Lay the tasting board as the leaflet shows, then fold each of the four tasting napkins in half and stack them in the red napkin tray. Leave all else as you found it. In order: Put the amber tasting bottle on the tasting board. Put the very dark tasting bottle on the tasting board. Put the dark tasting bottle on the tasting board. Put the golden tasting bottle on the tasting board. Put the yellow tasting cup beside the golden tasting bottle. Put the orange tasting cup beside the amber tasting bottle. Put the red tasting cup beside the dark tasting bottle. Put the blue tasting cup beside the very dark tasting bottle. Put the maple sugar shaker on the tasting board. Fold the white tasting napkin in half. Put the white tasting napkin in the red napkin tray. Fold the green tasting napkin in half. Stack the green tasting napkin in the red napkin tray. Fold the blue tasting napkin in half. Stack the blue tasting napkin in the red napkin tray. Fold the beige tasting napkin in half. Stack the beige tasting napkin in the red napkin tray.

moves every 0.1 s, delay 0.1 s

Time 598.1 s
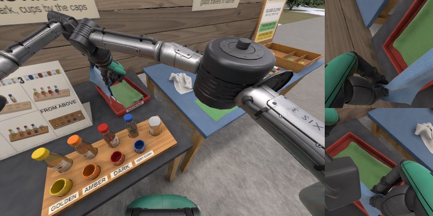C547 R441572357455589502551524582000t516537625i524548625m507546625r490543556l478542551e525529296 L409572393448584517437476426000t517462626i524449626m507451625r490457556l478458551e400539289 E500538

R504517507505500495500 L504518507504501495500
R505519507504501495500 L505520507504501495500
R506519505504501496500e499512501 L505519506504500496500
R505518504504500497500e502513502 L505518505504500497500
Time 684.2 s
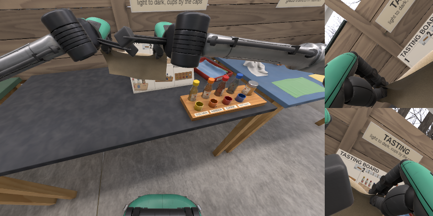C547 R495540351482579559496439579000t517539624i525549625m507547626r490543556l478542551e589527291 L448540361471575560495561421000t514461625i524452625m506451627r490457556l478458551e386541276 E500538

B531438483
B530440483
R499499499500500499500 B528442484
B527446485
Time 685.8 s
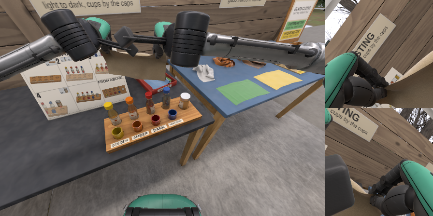C547 R495540351482579559496440580000t517539625i525549625m507547626r490543556l478542551e589527291 L448540361470575560495561421000t514461625i524452625m506451627r490457556l478458551e385541276 E500538

B503498499
B507497497
B514494495
B521491493
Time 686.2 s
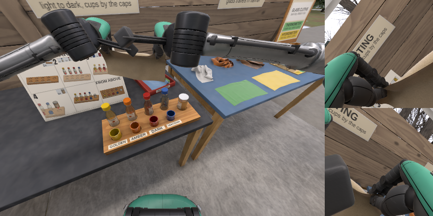C547 R495540351483579559495439579000t517539625i525549625m507547626r490543556l478542551e590527292 L448540361471574560495561421000t514461625i524452625m506451627r490457556l478458551e387541277 E500538

B527488491
B531486488
B534485487
B536485487
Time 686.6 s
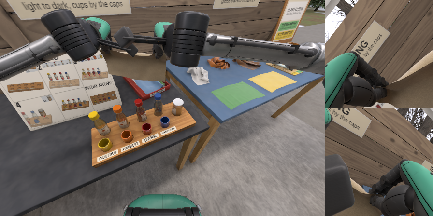C547 R495540351483579559495439579000t517539625i525549625m507547626r490543556l478542551e589527291 L448540361471575560495561421000t514461625i524452625m506451627r490457556l478458551e386541276 E500538

B537484487
B536484487
B533485488
B530487489
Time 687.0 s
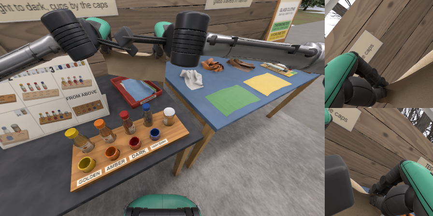C547 R495540351483579559495439579000t517539625i525549625m507547625r490543556l478542551e589527291 L448540361471575560495561421000t514461625i524452625m506451627r490457556l478458551e386541276 E500538

B525489491
B519492493
B512494495
B506497498
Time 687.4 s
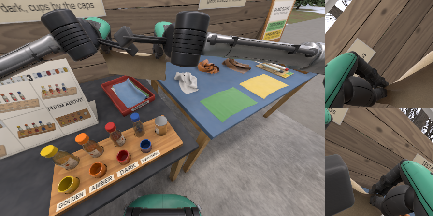C547 R495540351482579559495440580000t517539625i525549625m507547625r490543556l478542551e589527291 L448540361471575560495561421000t514461625i524452625m506451627r490457556l478458551e386541275 E500538

hold
hold
hold
hold
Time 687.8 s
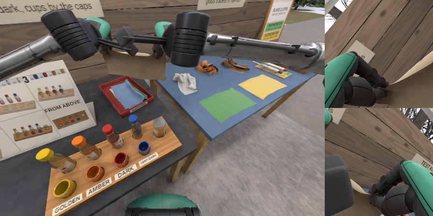C547 R495540351482579559495439579000t517539625i525549625m507547625r490543556l478542551e589527291 L448540361471575560495561421000t514461625i524452625m506451627r490457556l478458551e386541276 E500538

hold
hold
hold
hold
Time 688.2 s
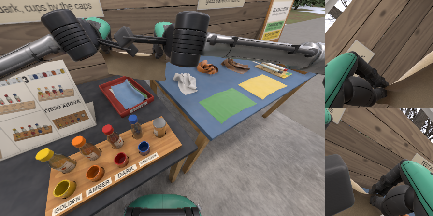C547 R495540351483579559495439579000t517539625i525549625m507547625r490543556l478542551e589527291 L448540361471575560495561421000t514461625i524452625m506451627r490457556l478458551e386541276 E500538

hold
hold
hold
R496500498496502502500 L498499500497502502500
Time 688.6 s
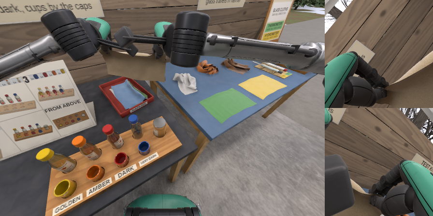C547 R495540351483579559495439579000t517539625i525549625m507547625r490543556l478542551e589527291 L448540361471575560495561421000t514461625i524452625m506451627r490457556l478458551e386541276 E500538

R490499496492504504500 L495499501493504504500
R485499494489506505500 L492499503489507506500
R482500494487507506500 L490501505486508508500
R481501494485508507500 L489501506485508508500
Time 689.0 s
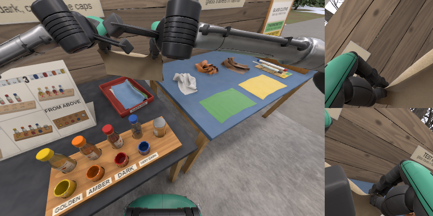C547 R492540350481583552503448585000t517539624i525549625m507547625r490543556l478542551e584527294 L446540361470578554487553416000t514461625i524452625m506451627r490457556l478458551e385539275 E500538

R482501494485508507500 L491501506486509508500
R482501494486507506500 L491501506487509507500
R482502494487507506500e477497506 L491501506488508507500
R483503495487507506500e478498505 L490503507488507507500
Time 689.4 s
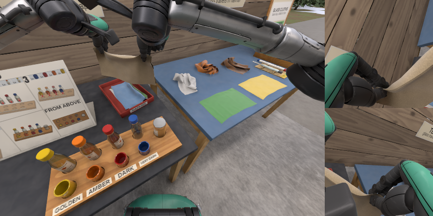C547 R484541347478591536517468593000t517539624i525549625m507547626r490543556l478542551e573526298 L442541363466585541471532410000t514461625i524452625m506450627r490457556l478458551e385537275 E500538

R484504496488507506500e480499504 L490504507488507507500
R484505498489506506500 L491504508489507506500
R484504498490506506500 L491504509490507506500
R485505498490506505500 L491505509491506506500
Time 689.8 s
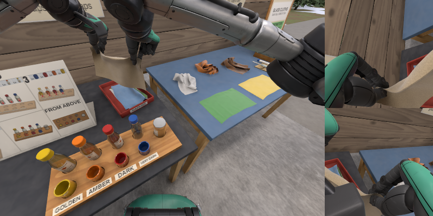C547 R476543345472593522529487595000t517539624i525549625m507547626r490543556l478542551e564526300 L438543366461587530459513410000t514461625i524452625m506450627r490457556l478458551e387535277 E500538

R486505498491506505500 L490505509491506505500
R486506499491505505500e485498501 L491506509492506505500
R487507499492505504500e489491499 L491506510493506504500
R487506500494505503500 L491507510494505504500
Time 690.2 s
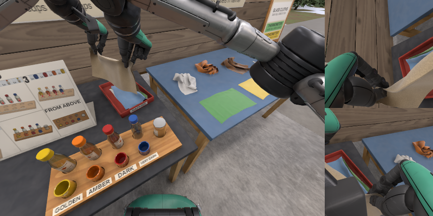C547 R470545344466593511537503593000t517539624i525549625m507547626r490543556l478542551e557526301 L433545370456587522451497413000t514461625i524452625m506450627r490457556l478458551e390534280 E500538

R487506500495505503500 L491506510495505504500
R488508500495504503500 L491508510495505504500
R489507501496504503500 L491507511496504503500
R490508502497504503500 L491507511498504502500
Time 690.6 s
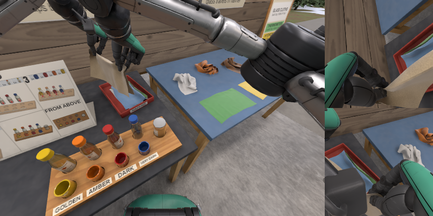C547 R464549344463593506543512589000t517539624i525550626m507547626r490543556l478542551e551526301 L429549374453586518444487418000t514461625i524453625m506450627r490457556l478458551e393533283 E500538

R490508502498504502500 L492508511499504502500
R489509503499504502500 L491509512499504502500
R489511505499503501500 L491511513499503501500
R489513507499503501500e488498499 L490513514499503501500
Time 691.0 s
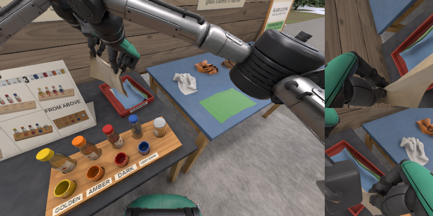C547 R459552345460591505548517586000t517539624i525550626m507547626r490543556l478542551e546528301 L426552379452586518440482422000t514461625i524453625m506450627r490457556l478458551e395534285 E500538

R488515509499503501500e489493498 L489516515500503501500e503502503
R488517511499502501500e489492497 L489517516500503501500
R488518513500502501500e487496497 L489517516500503501500
R488519514500502501500e485501497 L489520517
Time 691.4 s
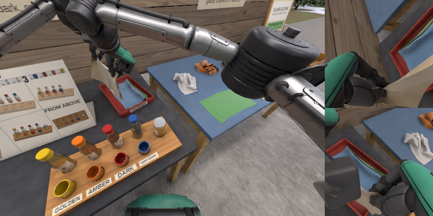C547 R454559349459591505552519584000t518539624i525550626m507546625r490543556l478542551e540526300 L422559385451585519437481425000t514461625i524453625m506450627r490457556l478458551e397535286 E500538

R488520515500502500500 L489521517500502501500
R491517514 L491518515
R493513510500501500500 L494513511
R497506505 L497506506
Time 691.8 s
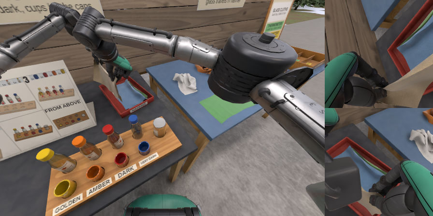C547 R449567356458591505554520582000t518539624i525550626m507546625r490543556l478542551e533528298 L418567392451585519435479427000t514461625i524453625m506450627r490457556l478458551e400537289 E500538

hold
R501499499
hold
hold
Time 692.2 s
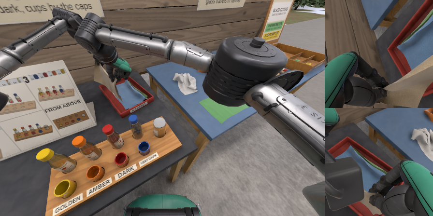C547 R448569357458591506554520582000t518539624i525550626m507546625r490543556l478542551e531529298 L417569394451585520435480426000t514461625i524453625m506450627r490457556l478458551e401538290 E500538

hold
hold
hold
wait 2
R501503499501501499500 L501503501501502499500
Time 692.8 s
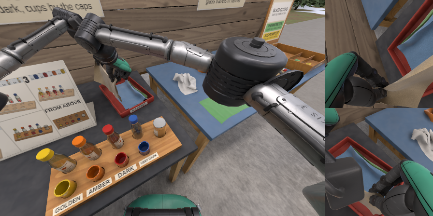C547 R448569357458591506554520582000t518539624i525550626m507546625r490543556l478542551e531529298 L417569394451585520435480426000t514461625i524453625m506450627r490457556l478458551e401538290 E500538

R501507499501502499500 L502507502501504499500
R500512499502504498500 L504512503502504498500
R499515499502505497500 L505515505502505497500
R499516499503504496500 L504517505503505496500
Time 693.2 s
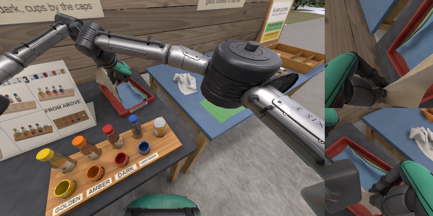C547 R448573357460591509558517579000t518539624i525550626m507546625r490543556l478542551e530530298 L419573395454586524432483429000t514461625i524453625m506450627r490457556l478458551e401540289 E500538

R499516499503504496500 L504515504503504496500
R500513500503503496500 L503513503503503497500
R500510499502502497500 L502510503502502497500
R501506499501501498500
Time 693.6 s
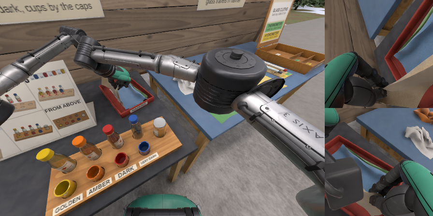C547 R447579358466593515563511577000t518539624i525550626m507546625r490543556l478542551e526533296 L420579397460587529427489433000t514461625i524453625m506450627r490457556l478458551e400544288 E500538

L500501500501501499500
L500499500
hold
hold
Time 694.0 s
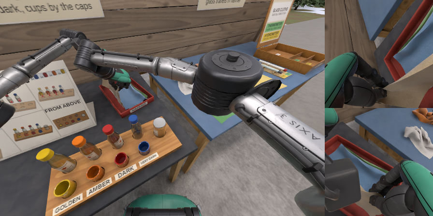C547 R447580358467593516564510576000t518539624i525550626m507546625r490543556l478542551e525533296 L421580397461587530426490433000t514461625i524453625m506450627r490457556l478458551e400545288 E500538

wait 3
R501501499 L501501500
R502504499 L501504500
R503507499 L502507500
R504509500 L503509501
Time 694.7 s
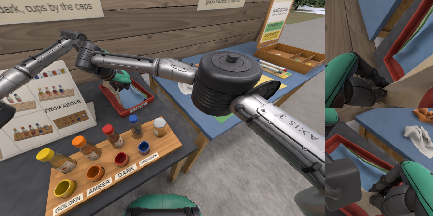C547 R448582358467593516564510576000t518539624i525550626m507546625r490543556l478542551e525534296 L421582397461587530426490433000t514461625i524453625m506450627r490457556l478458551e400545288 E500538

R506511502 L504510502
R507511503501499499500 L505511503501499499500
R508511504501498499500e508510503 L505511504
R509511505501497499500e509511504 L505511504501498499500
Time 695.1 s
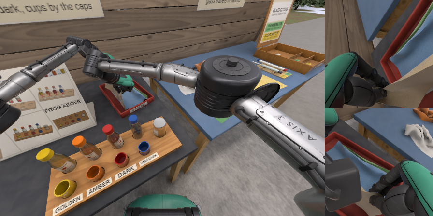C547 R450586359467593516563509577000t518539624i525550626m507546625r490543556l478542551e527536297 L423586398462587530427491432000t514461625i524453625m506450627r490457556l478458551e401547288 E500538

R510511506501497498500 L506510505501498499500
R511510507 L507510505501498499500
R511509507501498499500 L507509506501498499500
R510510507501497499500 L507510506501498499500
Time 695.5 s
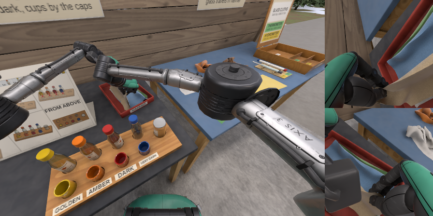C547 R454591362469594516561507579000t518539624i525550626m507546625r490543556l478542551e530539298 L425591400462588530429493430000t514461625i524453625m506450627r490457556l478458551e403549290 E500538

R511510507501497499500 L507510506501498499500
R511510508501498499500e509512502 L507510506502498499500
R510510507501498498500e508513501 L507510506502498499500
R510510507501498498500 L507510506501498498500
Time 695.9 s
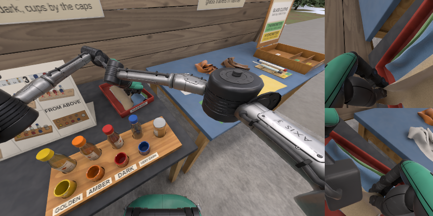C547 R458595365469594516558505581000t518539624i525550626m507546625r490543556l478542551e534543299 L428595402462588530431495428000t514461625i524453625m506450627r490457556l478458551e406551291 E500538

R510509507 L507508507
R510508507501499499500 L507508506501499499500
R510508507501499499500 L507508506
R510508507501499499500 L507508506501499500500
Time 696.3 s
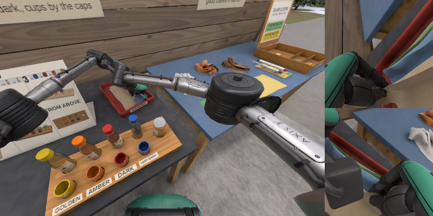C547 R461599368471594516557503582000t518539624i525550626m507546625r490543556l478542551e536545299 L432599405464588530432497426000t514461625i524453625m506450627r490457556l478458551e410552293 E500538

R509507507501499499500 L507507506
R508506506501499499500 L506507506501499499500
R507505505 L505505505
R506504503 L504504503
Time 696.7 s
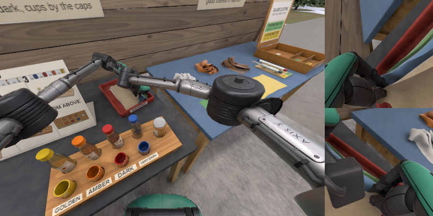C547 R465602371472594517556502583000t518539624i525550626m507546625r490543556l478542551e538547299 L434602408464588530434498425000t514461625i524453625m506450627r490457556l478458551e415553295 E500538

R504502501
hold
hold
hold
R501499500500499500500t501527487i494486493m498489492r500500501 L499499500500500501500t505469486i496511495m498515491r500500501
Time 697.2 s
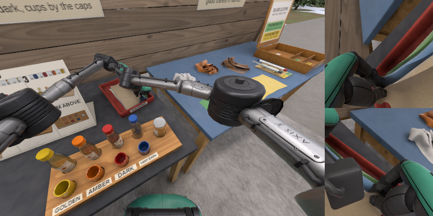C547 R466603372472594517556502583000t518539624i525550626m507546625r490543556l478542551e539547300 L435603408464588530433499425000t514461625i524453625m506450627r490457556l478458551e416553296 E500538

R501499500499499501500t499512494i498498498m499502497r500500503l500500502 L500499500499500501500t503486493i499497500m500502495r500502503l500500502
R501498500498500502500t498493499i499512500m500513499r500498508l501498504 L500498501498500502500t501506498i500484501m500485500r500501505l501503505
R501497500498500502500t497486501i497517500m500518501r500499506l501497507 L501497501498500502500t500514500i498482501m499484499r500502505l501503507
R502497501498500502500t497482501i498515499m500520501r500499503 L502497500498500502500t500518501i499484500m499484499r500501504
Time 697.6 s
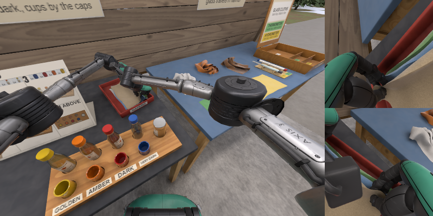C547 R466603372470594515556504583002t517538623i525556625m506554624r490541561l478540554e539547300 L435603408462588529434496425003t515461623i524444625m507442626r490458560l478460555e418553296 E500538

R502496501498500503500t499490501i499509500m500512501r500500502l500499504 L501497500498500503500t500511501m500493499r500500502l500500504
R502496501498500503500m500504500r500500502 L501496501498500503500t500503500r500500502l500500502
R501496501r500500502 L502495501498500502500i500499500r500500502
R501495501499500501500t500501500r500500502 L502494501r500500502
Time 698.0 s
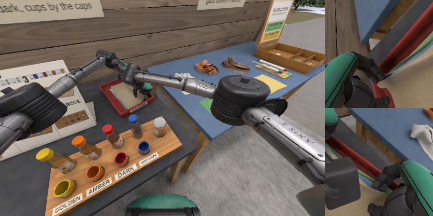C547 R467601372466593513556509583030t515524624i524569625m506569625r490541565l478539559e541547300 L436601409459587526434491426029t515475624i524432625m507431625r490459564l478461559e421551298 E500538

R502493501r500499501 L502493501500500501500r500500502
R503491502 L503492502
R503489502 L504489502
R502485501 L502485501
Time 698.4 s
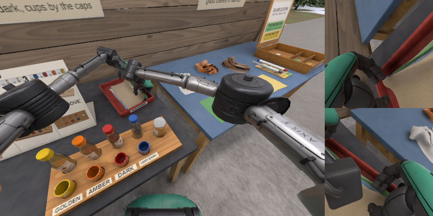C547 R467598373466593512555510583028t515525624i524569625m506568625r490540566l478539559e542546300 L437598409458587526434490426028t515475624i524431625m507431625r490459566l478461560e423549299 E500538

R500481499 L499481499
R498480498e501488501 L497479498
R497481498e500488501 L497481497e494489499
R498488498 L499488498
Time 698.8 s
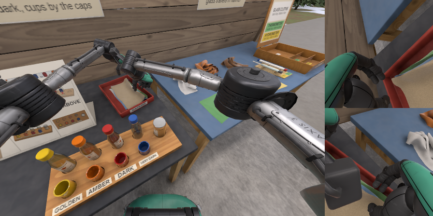C547 R467591373466593512555510583028t515525624i524569625m506568625r490540566l478539559e543543301 L436591409458587526434490426028t515475624i524431625m507431625r490459566l479461560e422547299 E500538

hold
hold
hold
R505492495501499499500t500497500i500503500m500503500 L502491494500499498500t500503500i500497500m500497500
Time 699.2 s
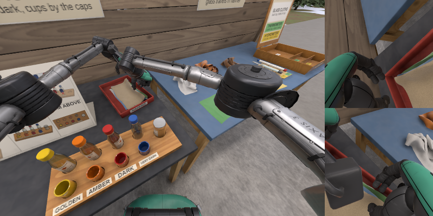C547 R467589372466593512556510583028t515525624i524569625m506568625r490540566l478539559e542541301 L436589409458587526434490426028t515475624i524431625m507431625r490459566l479461560e421545299 E500538

R510482490503498497500t500491500i500508500m500509500 L504482488501498495500t500509500i500492500m500492500
R514474487504498495500t500486500i500513500m500514500 L506474483502496493500t500514500i500487500m500487500
R516472485505497494500t500483500i500516500m500517500 L508472480502495492500t500517500i500484500m500484500
R519471484505496494500t500482500i500517500m500517500 L509471478502494491500t500517500i500483500m500483500
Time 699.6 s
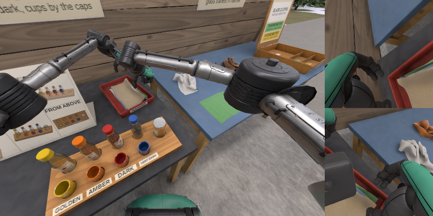C547 R471581368470594516554503584050t515515624i524579626m506580625r490540566l478539559e548538302 L438581404464589526437496423050t515485624i524421626m507421625r490459566l479461560e414544296 E500538

R521471485505495493500t500482500i500514500m500517500e526480499 L510471477502494490500t500518500i500483500m500482500
R522472487505495493500t500485500i500514500m500517500 L510472476503494489500t501517499i500486500m500482500
R523475488505495494500t500488498i500511499m500513500 L510474475503493489500t501513498i500490499m500487500
R524478489505494494500 L511478475502492490500i500493499
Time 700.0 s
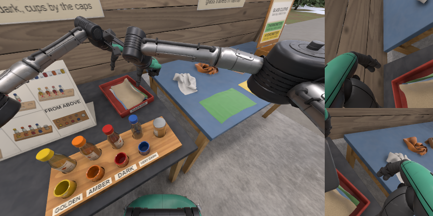C547 R481569362478595522548491588093t515493624i524600626m506602625r490540566l478539559e558531301 L443569394475593527444509418095t515508624i524399626m507398625r490459566l479461560e403543290 E500538

R524481491505493495500t500496499i500503499 L512482475502492490500
R525485493505493495500 L513485475503492490500e484498488
R525488495505493495500 L513487476503492490500
R525490497505492496500i500502499e530494490 L515489477502492490500
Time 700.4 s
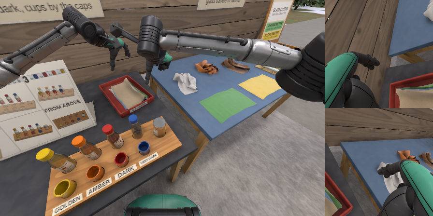C547 R491562359483595527538481591096t515487623i524604625m506606625r490540566l478539559e570527299 L448562383485594529457520412096t516513623i524395624m507394625r490459566l479461560e395543285 E500538

R526489499505492496500e531494488 L516490478502491490500
R529491500505492496500e533498486 L518492479503491491500
R529492501504491496500e532500485 L520493480503491491500
R530493502504490496500e534501482 L522493481502490491500
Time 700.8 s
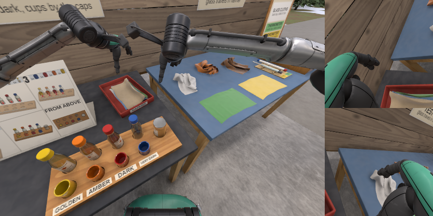C547 R503558359485593532525472593096t515488623i524602626m506606625r490540566l478539559e584526294 L456558374495595532472529409096t516513623i524394624m507394625r490459566l479461560e391544281 E500538

R531494504504490497500e533502480 L523494481502490491500
R532495506504489497500e532503478 L524496481502490491500
R531496506504489497500 L524496482503490492500
R527498506504491498500 L521498484502491493500
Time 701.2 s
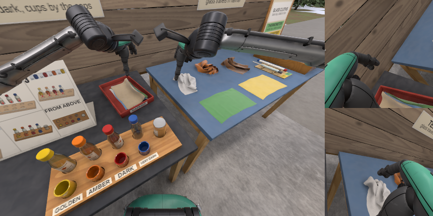C547 R516555361484592535508466594096t515488623i523602626m506606625r490540566l478539559e597526286 L466555366502594535490535407096t516513623i524394624m507394625r490459566l479461560e393545282 E500538

R521499506503493499500 L516499488501493495500
R511499504 L508500494501496497500
L502500498500499499500
R500500500500500500500
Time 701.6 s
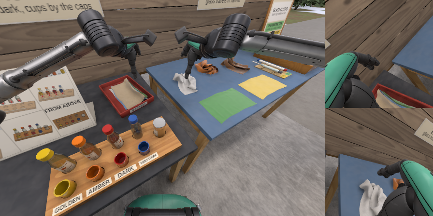C547 R523555363483591537500462593096t515488623i523602626m506606625r490540566l478539559e605528279 L471555362505592538501538407096t516513623i524394624m507394625r490459566l479461560e395546285 E500538

R500500499
L501500500
hold
hold
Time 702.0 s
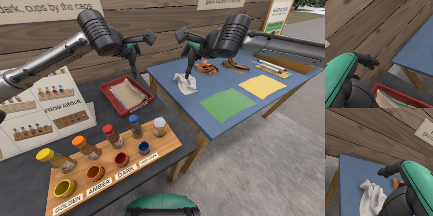C547 R523555363483591537500462593096t515488623i523602626m506606625r490540566l478539559e605529279 L472555362505593537501537407096t516513623i524394624m507394625r490459566l479461560e396546285 E500538

hold
hold
hold
hold
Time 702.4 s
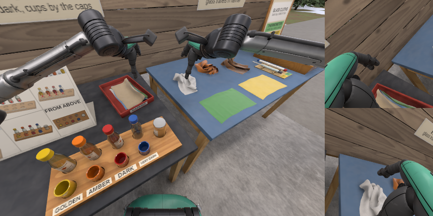C547 R523555363483591537500462593096t515488623i523602626m506606625r490540566l478539559e606529279 L472555362505593537501537407096t516513623i524394624m507394625r490459566l479461560e396546285 E500538

hold
hold
hold
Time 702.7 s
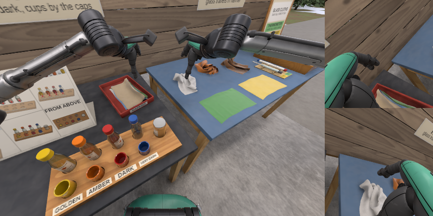C547 R523555363483591537500462593096t515488623i523602626m506606625r490540566l478539559e605529279 L472555362505593537501537407096t516513623i524394624m507394625r490459566l479461560e396546285 E500538

hold
hold
hold
hold
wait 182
done
